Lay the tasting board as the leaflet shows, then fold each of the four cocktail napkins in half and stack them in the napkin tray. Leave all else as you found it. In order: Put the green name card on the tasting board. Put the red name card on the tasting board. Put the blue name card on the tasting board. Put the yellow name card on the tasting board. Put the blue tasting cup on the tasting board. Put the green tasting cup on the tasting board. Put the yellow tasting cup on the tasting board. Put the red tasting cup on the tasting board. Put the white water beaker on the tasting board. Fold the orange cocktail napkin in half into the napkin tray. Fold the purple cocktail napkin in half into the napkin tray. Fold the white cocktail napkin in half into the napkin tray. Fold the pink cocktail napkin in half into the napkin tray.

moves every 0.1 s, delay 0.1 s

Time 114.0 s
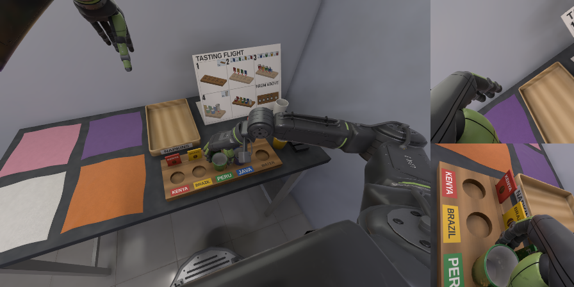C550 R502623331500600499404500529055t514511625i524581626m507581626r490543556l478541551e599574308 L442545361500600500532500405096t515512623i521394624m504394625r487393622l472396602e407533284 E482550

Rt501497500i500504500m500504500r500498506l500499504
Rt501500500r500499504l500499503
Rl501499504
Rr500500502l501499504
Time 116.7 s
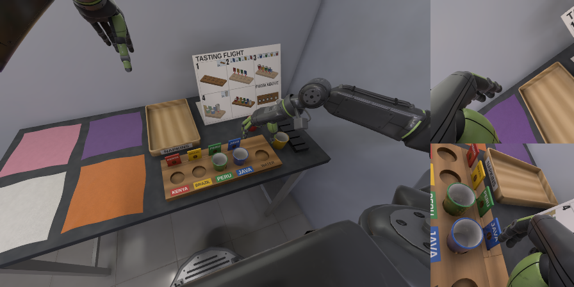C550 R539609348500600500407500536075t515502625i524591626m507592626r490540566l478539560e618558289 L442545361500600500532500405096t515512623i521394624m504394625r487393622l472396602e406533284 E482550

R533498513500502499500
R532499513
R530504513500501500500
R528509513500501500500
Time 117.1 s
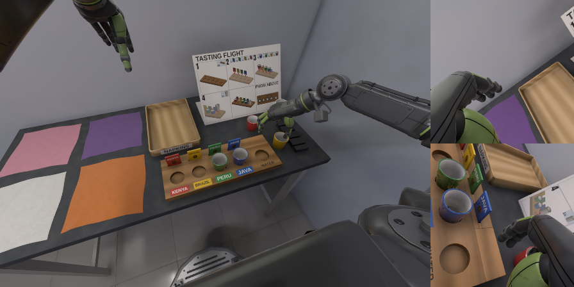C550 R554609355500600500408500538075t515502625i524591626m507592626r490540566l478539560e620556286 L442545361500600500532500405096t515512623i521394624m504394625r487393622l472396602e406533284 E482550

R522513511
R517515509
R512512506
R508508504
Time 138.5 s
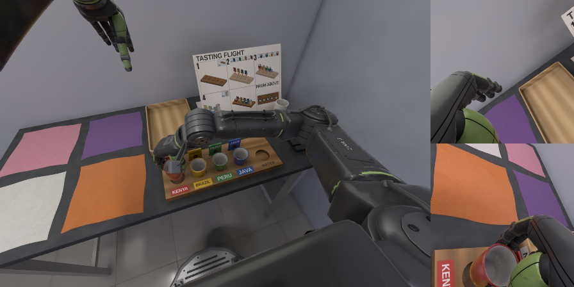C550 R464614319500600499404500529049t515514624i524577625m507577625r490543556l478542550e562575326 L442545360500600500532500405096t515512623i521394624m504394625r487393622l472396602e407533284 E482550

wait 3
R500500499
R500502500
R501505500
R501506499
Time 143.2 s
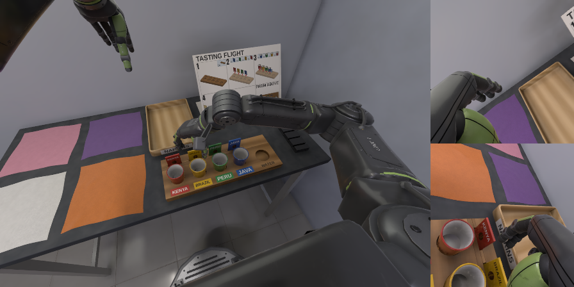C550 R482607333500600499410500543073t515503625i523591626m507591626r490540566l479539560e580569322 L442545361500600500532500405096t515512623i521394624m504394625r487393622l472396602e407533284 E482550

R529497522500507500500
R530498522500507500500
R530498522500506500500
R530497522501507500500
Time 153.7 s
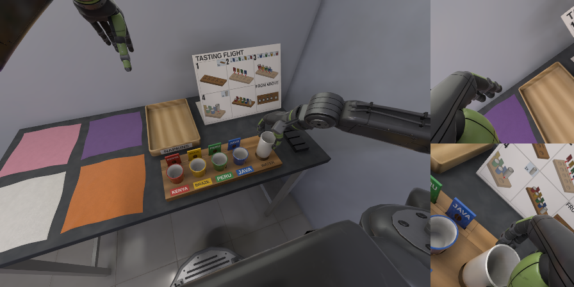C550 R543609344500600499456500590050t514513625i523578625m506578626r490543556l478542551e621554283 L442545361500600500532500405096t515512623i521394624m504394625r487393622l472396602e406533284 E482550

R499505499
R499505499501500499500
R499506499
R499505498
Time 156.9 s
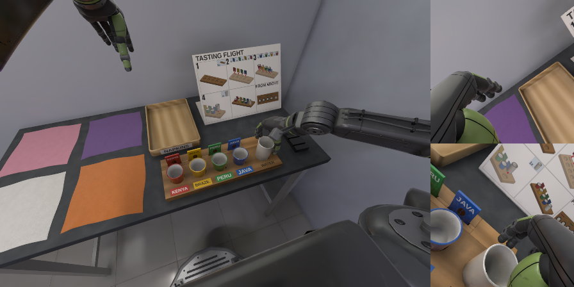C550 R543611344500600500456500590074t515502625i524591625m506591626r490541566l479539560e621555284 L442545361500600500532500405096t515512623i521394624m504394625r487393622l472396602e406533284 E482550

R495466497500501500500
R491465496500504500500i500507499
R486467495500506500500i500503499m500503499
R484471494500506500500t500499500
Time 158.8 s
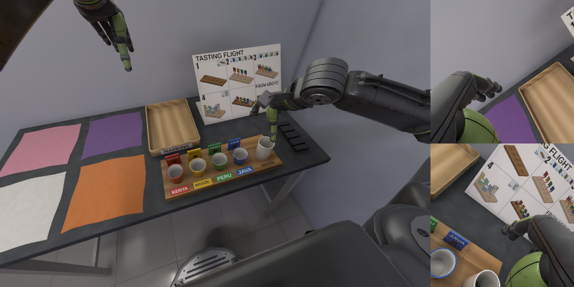C550 R535588341500600500468500595096t515487623i524606624m506606625r490541566l479539560e615555294 L443545361500600500531500405096t515512623i521394624m504394625r487393622l472396602e407533285 E482550

E563523
E587531
E593533
R499499499 E577528
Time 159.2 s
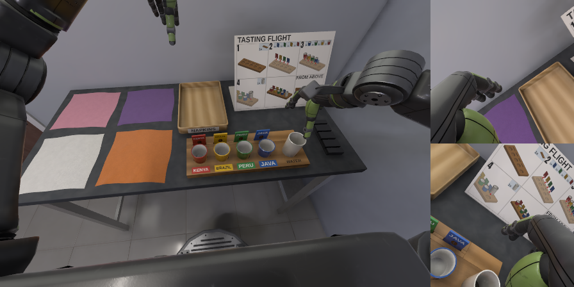C557 R568586325500600500499500600096t515487623i524606624m506606625r490541566l479539560e629552256 L486543374500600500500500400096t515512623i521394624m504394625r487393622l472396602e429531313 E501557

E547517
hold
hold
hold
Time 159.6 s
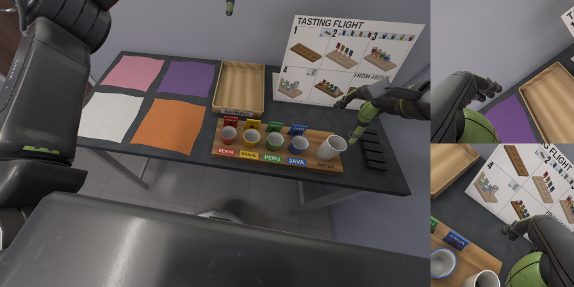C560 R582585314500600500515500599096t515487623i524606624m506606625r490541566l479539560e631551235 L509542375500600500484500401096t515512623i521394624m504394625r487393622l472396602e442529324 E510560

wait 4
Ri498500500m499490501
Ri495500500m498466493
Ri493500500m499445471
Ri494500500m501451456
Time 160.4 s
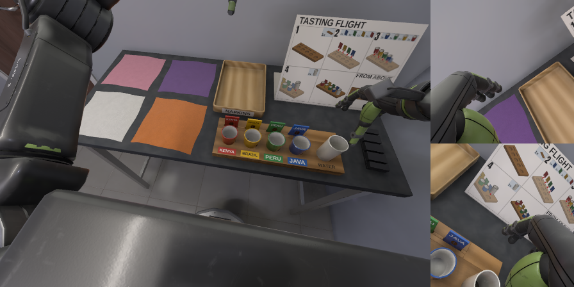C560 R582585314500600500515500599092t516488623i520606624m505582622r490541566l479539560e631551235 L510542375500600500483500401096t515512623i521394624m504394625r487393622l472396602e443529324 E510560

Ri496500500m501474462
hold
Rm501498493
Rm500499495
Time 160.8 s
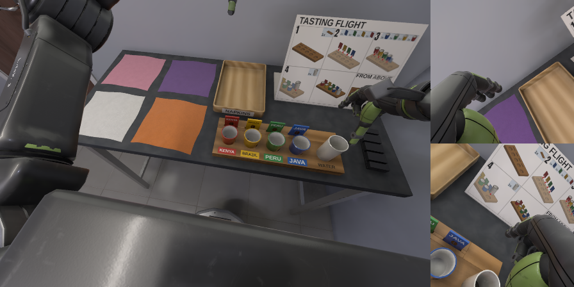C560 R582585314500600500515500599072t515488623i515605624m506544579r490541566l479539560e631551235 L510542375500600500483500401096t515512623i521394624m504394625r487393622l472396602e443529324 E510560

Rm500500496
Li499500500m500510500r500504501
Li497500500m500534493r500524499l501512505
Li495500500m501555471r501558481l504543504
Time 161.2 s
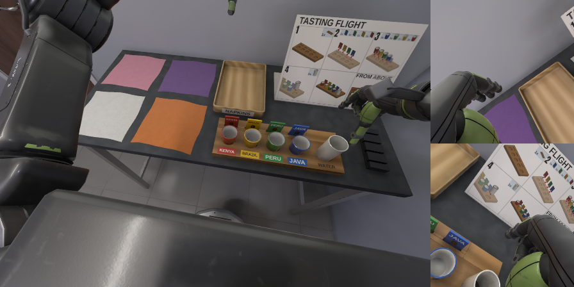C560 R582585314500600500515500599072t515487623i515604624m506544575r490541566l479539560e631551235 L510542375500600500483500401096t515512623i521394624m504400625r488396622l472396602e443529324 E510560

Li495500500m502549457r502559455l507563480
Lm502526462r503538450l506550456
Lr501511468l502522458
Lm500502493r501501489l500502477
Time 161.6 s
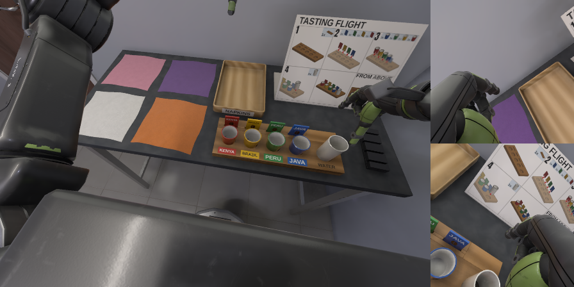C560 R582585314500600500515500599072t515487623i515604624m506544575r490541566l479539560e631551235 L510542375500600500483500401072t515512623i515395624m506456581r490460575l479463575e443529324 E510560

Lm500501495r500500498l500499492
Lm500500496r500499495l501499496
hold
B502505497
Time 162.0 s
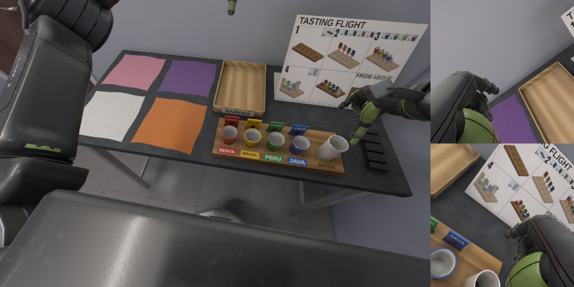C560 R582585314500600500515500599072t515487623i515604624m506544575r490541566l479539560e631551235 L510542375500600500483500401072t515512623i515395624m506456575r490460568l479461560e443529324 E510560

B507515491
B514526484
B520537478
B524545473
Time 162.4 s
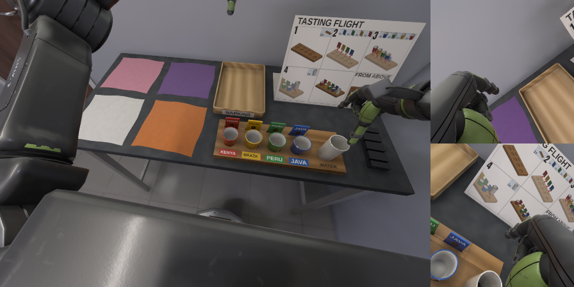C560 R581585315500600500515500599072t515487623i515604624m506544575r490541566l479539560e628552238 L509541375500600501483501401072t515512623i515395624m506456575r490460566l479461560e439530328 E510560

B527551469
B529554467
B529553468
B528551469
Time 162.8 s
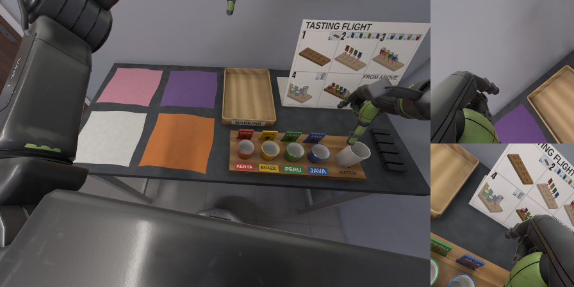C560 R582585314500600500515500599072t515487623i515604624m506544575r490541566l479539560e629551236 L509542375500600500483500401072t515512623i515395624m506456575r490460566l479461560e442530327 E510560

B524545472
B519537477
B514528483
B509517490
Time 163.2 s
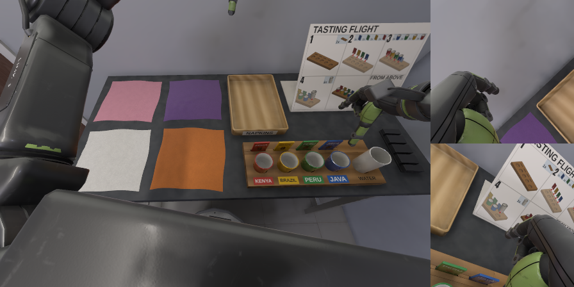C560 R583585313501600500515500599072t515487623i515604624m506544575r490541566l479539560e632551234 L510542374500600500483500401072t515512623i515395624m506456575r490460566l479461560e443529324 E510560

hold
hold
hold
hold
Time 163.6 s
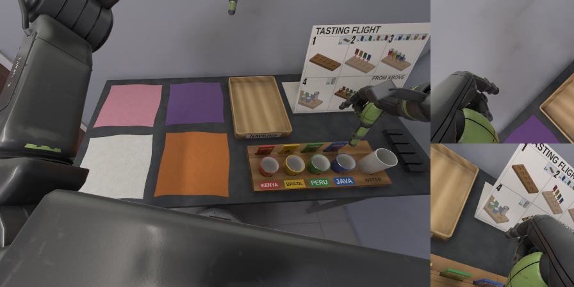C560 R583585313500600500515500599072t515487623i515604624m506544575r490541566l479539560e632551234 L510541374500600500483500401072t515512623i515395624m506456575r490460566l479461560e443529324 E510560

hold
hold
hold
hold
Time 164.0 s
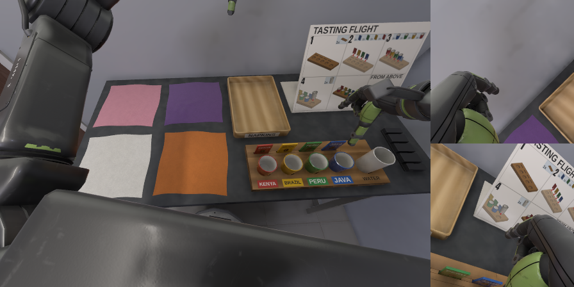C560 R582585314500600500515500599072t515487623i515604624m506544575r490541566l479539560e632551235 L509542375500600500483500401072t515512623i515395624m506456575r490460566l479461560e443530324 E510560

hold
L499499498
hold
hold
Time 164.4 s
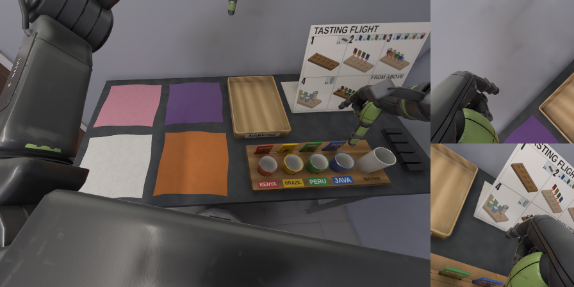C560 R582585314500600500515500599072t515487623i515604624m506544575r490541566l479539560e631551235 L509542375500600500483500401072t515512623i515395624m506456575r490460566l479461560e442530324 E510560

L498499500
hold
hold
hold
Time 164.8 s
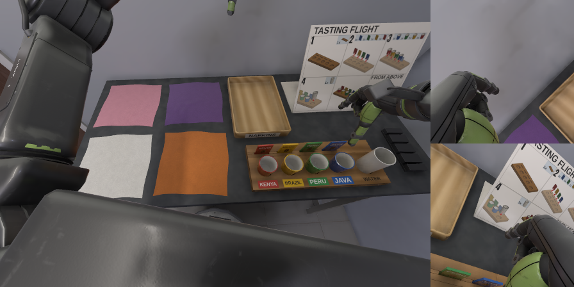C560 R582585314500600500515500599072t515487623i515604624m506544575r490541566l479539560e631551235 L509542375500600500483500401072t515512623i515395624m506456575r490460566l479461560e443530324 E510560

hold
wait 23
R497499499t500501500i500499500 L498499498t500499501i500502501
R492499498500497500500t500512501i500488501 L496503496500503500500t500488502i500517502
R485500497500493500500t500513501i500488501 L494508494501506501500t500488501
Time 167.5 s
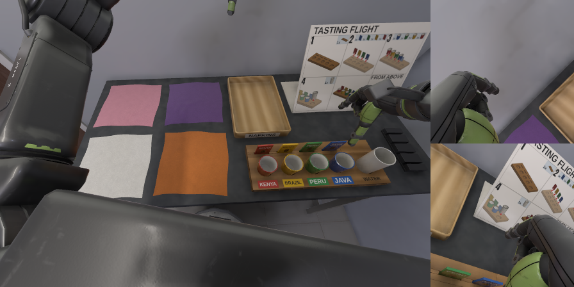C560 R582585314500600500515500599069t515489623i515602625m506544575r490541566l479539560e631551236 L509542374500600500483500401071t515512623i515396624m506456575r490460566l479461560e441530324 E510560

R478501495500489500500t500515501i500490500 L491512491502509501500t500487501i500513500
R474501494500487500500t500513500i500491499 L490515488502511501500i500509499
R471501494500486500500t500514500i500489500 L489517487502512501500i500510500
R471501494500486500500t500502500i500494500 L490517487501512501500t500497498i500505500
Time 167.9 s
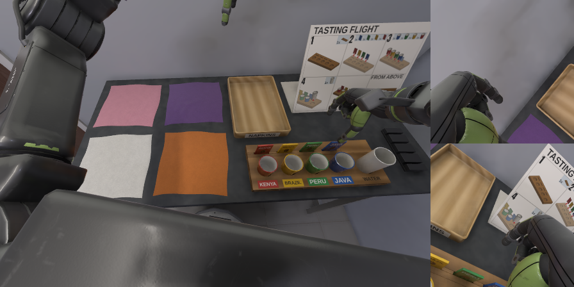C560 R572586312500600500498500600043t515507624i515586625m506544575r490541566l479539560e631553239 L506548371498600503469502405046t515496626i515416625m506456575r490460566l479461560e433537324 E510560

R472501493500486500500t500506500i500496500m500500499 L490516488501512501500t500493499i500504500
R472501493500486500500t500503500i500496500 L490516488502512502500t500490500i500502500
R471501494500486500500 L490516488502511502500t500498500i500505500
R471502494500486500500t499500500i500498500 L490517487501511501500t501486499i502518497m500500497r500500498l500499498
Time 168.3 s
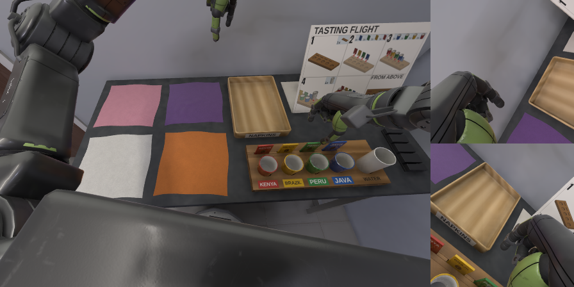C560 R560587309500600500476500597033t515514624i515580625m506544574r490541566l479539560e630554246 L502556366496600506452504413035t515489625i515421625m506456575r490460566l479461560e424543323 E510560

R471502493500486500500t500506499i500493499m500500499r500500499l500500499 L490517488501512501500t500497500i500499500m500500499r501500500l500499500
R471501493500486500500t500499500i500499500m500500501r500500501l500499500 L490516488502512502500t499500500i500496500r500500501l500500501
R471501494500486500500t500501500i500501500l500500501 L490516487502512502500t499502500i499490501r500500501
R472501494500486500500m500500501l500500501e492501521 L490516487501512501500m500500501
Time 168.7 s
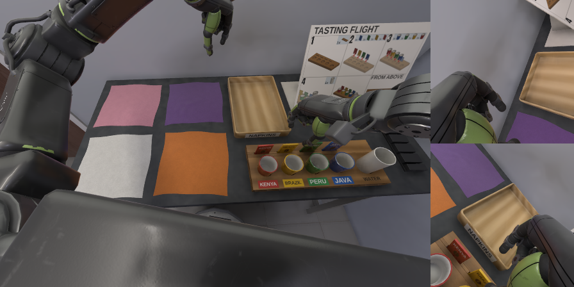C560 R548588307500600500456500590029t515516624i515576625m506544574r491540566l479539559e627557255 L498564361495599510437505423030t515485625i516424625m506456573r490460566l479461560e416549321 E510560

R472501493500486500500 L490516488501512501500t500499500
R472501493500486500500 L490517488502512501500
R472502493500486500500 L490517488502512501500e481509490
R472502494500486501500 L490517488502512501500
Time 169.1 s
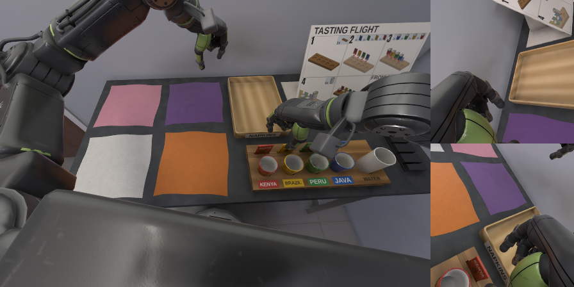C560 R536589304501600500437500578031t515515624i515578625m506544574r490541566l479539560e622558265 L494572356496599514423505436031t515485624i515422625m506456574r490460566l479461560e408554317 E510560

R472501494500486501500 L490516487502512502500
R472501494500486500500 L491517487501512502500
R472501494500486500500 L491516488501512501500
R472502493500486500500 L490516488502511501500
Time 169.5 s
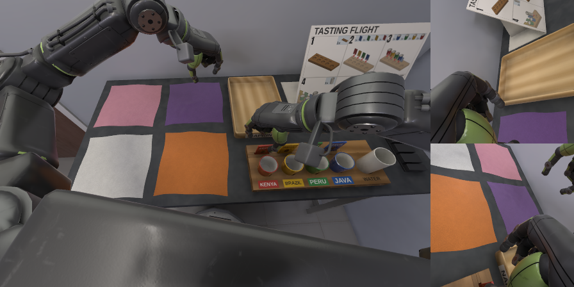C560 R524590302500600500422500563031t515515624i515578625m506544574r490541566l479539560e615560276 L490580351496598517413504452031t515485624i515422625m506456574r490460566l479461560e401559312 E510560

R472502493500486500500 L490516487502511501500
R473502493500486500500 L491516487502512502500
R472503493500486501500 L491517487502512502500
R472506492500487501500 L491517488501512501500
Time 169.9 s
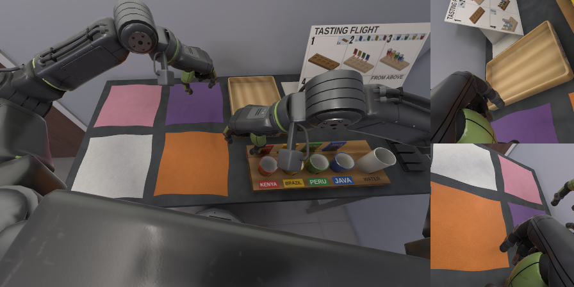C560 R511592299501600500410501544031t515515624i515578625m506544574r491541566l479539560e606562285 L486587346497598521405504468031t515485624i515422625m506456574r490460566l479461560e395562307 E510560

R471510491500488500500 L491516488501512501500
R471512491501489500500 L491516488502512502500
R471513491500489500500 L492517487502512502500
R471515490500489500500 L492517487502511501500
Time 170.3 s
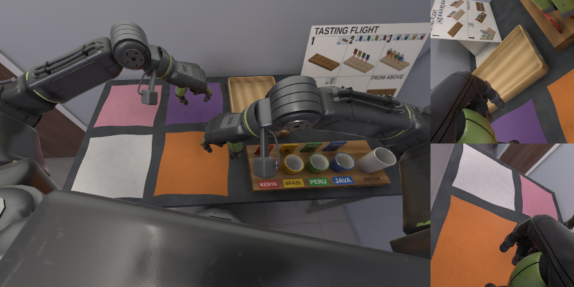C560 R498597295501600500404501527031t515515624i515578625m506544574r490541566l479539560e594567293 L482595341499597524401502486031t515485624i515422625m506456574r490460566l479461560e390565301 E510560

R471514491500489501500 L493518488502510501500
R472514491500489501500 L495520488501509501500
R474517491500489500500 L497522487500506501500
R477518492501490500500 L499524487
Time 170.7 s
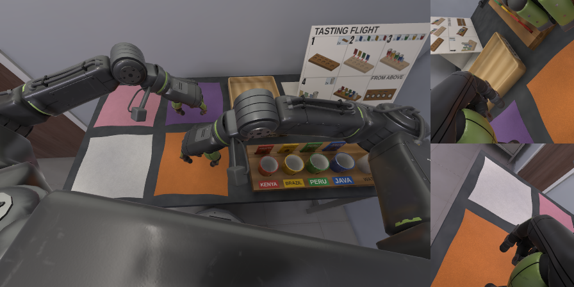C560 R485604292500600500400500510031t515515624i515578625m506544574r490541567l479539560e582571298 L479604336501597526400500501031t515485624i515422625m506456574r490460566l479461560e387567297 E510560

R483522493501494501500e485511502 L500525487
R490526495500497501500 L501525488
R496526496 L502522489
R499523497 L502518490
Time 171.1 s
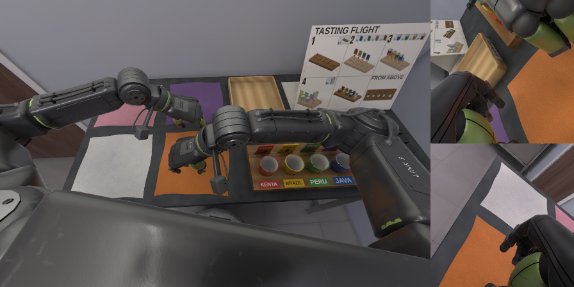C560 R479614290500600500400500501031t515515624i515578625m506544574r490541567l479539560e578577298 L479616331501597526400500502031t515485624i515422625m506456574r490460566l479461560e386571294 E510560

R501518499 L501514492
R501513499 L500510494
R501506498 L501504497
hold
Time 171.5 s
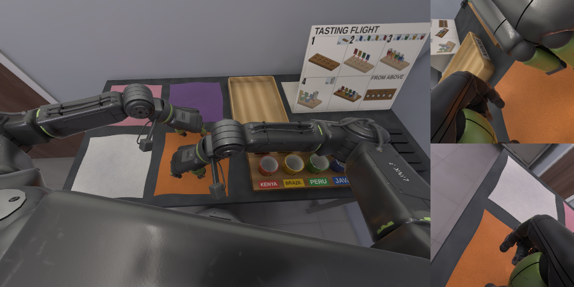C560 R478622289500600500400500501031t515515624i515578625m506544574r490541567l479539560e578581296 L479622328501597526400500502031t515485624i515422625m506456574r490460566l479461560e385572292 E510560

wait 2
L500499499
hold
R502499499
L501499499
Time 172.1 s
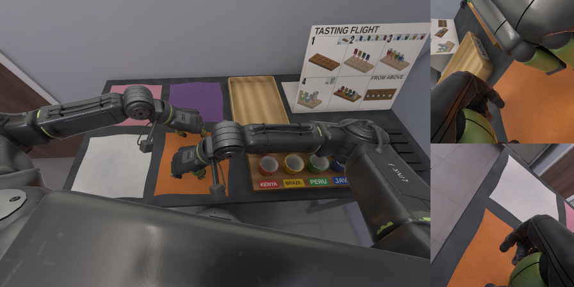C560 R478622289500600500400500501031t515515624i515578625m506544574r490541567l479539560e578581296 L479622328501597526400500502031t515485624i515422625m506456574r490460566l479461560e385572292 E510560

hold
R501498499
hold
R501499499
R501501499 L501500499
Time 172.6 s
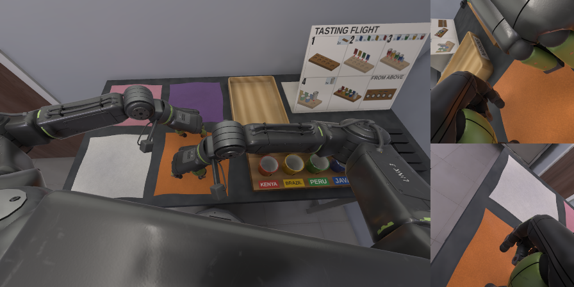C560 R479621289500600500400500501031t515515624i515578625m506544574r490541567l479539560e578581296 L479622328501597526400500502031t515485624i515422625m506456574r490460566l479461560e385572292 E510560

R501503499 L501502499
R501504499 L501504499e500498501
R501505499 L501505499
R501506499 L501505499
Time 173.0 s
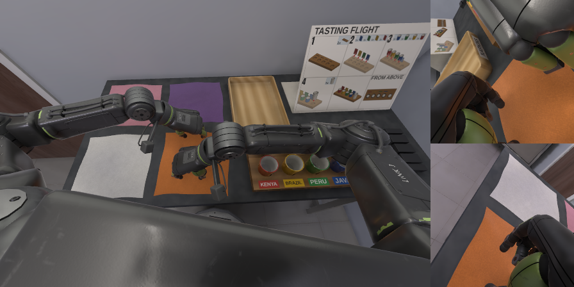C560 R479623289500600500400500501031t515515624i515578625m506544574r490541567l479539560e579582295 L479623328501597526400500502031t515485624i515422625m506456574r490460566l479461560e385572292 E510560

R502506499 L501506498
R502506499 L501506499
R501506499 L501505499
R501506500 L501505499
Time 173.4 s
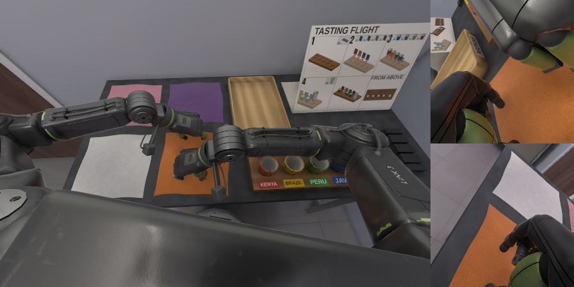C560 R479626289500600500400500501031t515515624i515578625m506544574r490541567l479539560e579583294 L479626328501597525400500502031t515485624i515422625m506456574r490460566l479461560e385574292 E510560

R501505499 L501505499
R501505499 L501506499
R501506499 L501506499
R501506499 L501505499
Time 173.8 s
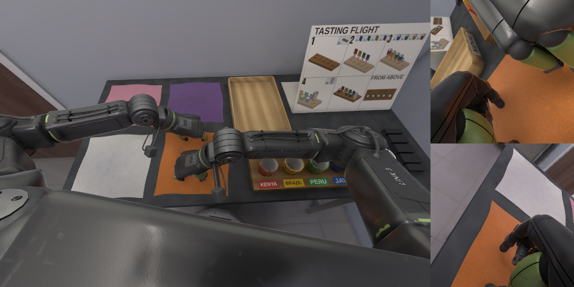C560 R479629289500600500400500501031t515515624i515578625m506544574r490541567l479539560e579585293 L479629328501597526400500502031t515485624i515422625m506456574r490460566l479461560e386575292 E510560

R501504499 L501504499
R501502499 L501502499
R500502499 L500501499
hold
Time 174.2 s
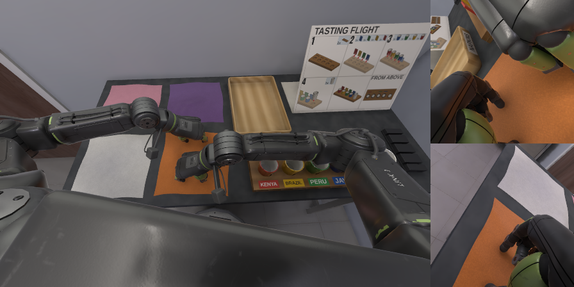C560 R479631289500600500400500501031t515515624i515578625m506544574r490541567l479539560e579586293 L479631328501597526400500502031t515485624i515422625m506456574r490460566l479461560e386575292 E510560

R501500499
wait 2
R501501499i499501500 L501501499
Rt500501500i499500500 L501502499t501500500
Rt501511499i501490499m500500498r500500498l500500498 Lt501489499i501510499m500500499r500500499l500500499
Rt501522496i502480496m500500497r500500497 Lt502478496i502521496m500500497r500500497l501500497
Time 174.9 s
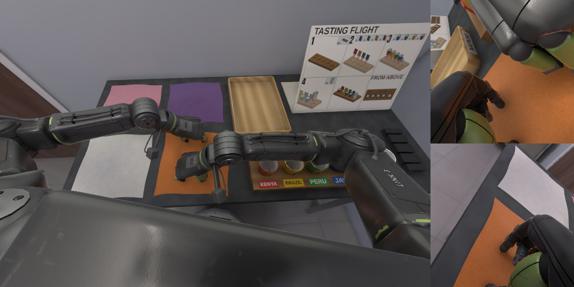C560 R479631290500600500400500501030t515516624i515577625m506544574r490541566l479539560e579586293 L479631329500597526400500502031t514484624i515422625m506456574r490460566l479461560e386576292 E510560

Rt502529493i503472493m500500497l501500497 Lt503469492i503528493
Rt502521495i502483496m500500497r499500497 Lt503478494i502518495m500500497r500500497l501499497
Rt499484503i498517504m500500502r499500502l500500502 Lt500517503i498483504m500500502r500500502l500500502
Rt499476505i498525505m500500502r500500502l500500502 Lt498524506r500500502l500500502
